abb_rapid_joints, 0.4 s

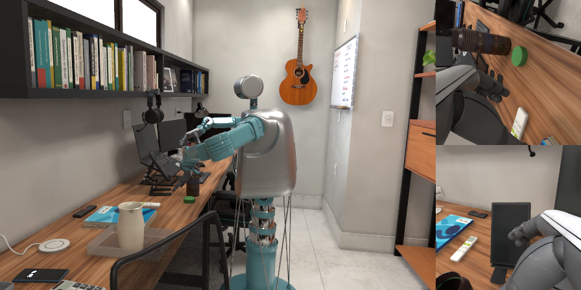R joints 67 81 -63 110 121 -42 16, 462 -262 1033, -17 71 -68, 98 20 -3, 96, tips 15 -12 123, 21 106 124, 4 106 125. L joints 78 76 -94 134 60 -33 -37, 406 213 906, 54 5 -84, 2 100 7, 94, tips 15 7 124, 21 -101 125, 4 -103 125. Torso joints 297. Camera -15 1672 1344, 16 -98 -15, -99 -16 2
T_ROB_R: MoveAbsJ [66.6,81.5,-62.9,110.0,121.2,-42.1,15.8], vmax, fine, tool0;
T_ROB_R: g_MoveTo 96.0;
T_ROB_R: Set_thumb [15.0,-12.0,123.1];
T_ROB_R: Set_index [21.2,105.6,124.3];
T_ROB_R: Set_middle [4.1,106.3,125.3];
T_ROB_L: MoveAbsJ [77.7,76.2,-94.3,134.1,60.4,-32.9,-36.8], vmax, fine, tool0;
T_ROB_L: g_MoveTo 94.0;
T_ROB_L: Set_thumb [15.2,6.6,124.4];
T_ROB_L: Set_index [20.8,-101.4,125.4];
T_ROB_L: Set_middle [4.2,-103.4,125.3];
Set_torso [297.3];

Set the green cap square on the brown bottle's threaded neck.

T_ROB_R: MoveAbsJ [51.8,78.5,-63.5,104.8,141.7,-34.9,-9.9], vmax, fine, tool0;
T_ROB_L: MoveAbsJ [80.4,53.4,-91.5,125.2,70.9,-45.4,-27.8], vmax, fine, tool0;
T_ROB_L: g_MoveTo 88.8;
T_ROB_L: Set_thumb [15.2,5.1,124.7];
T_ROB_L: Set_index [20.8,-96.5,125.8];
T_ROB_L: Set_middle [4.5,-99.1,125.2];
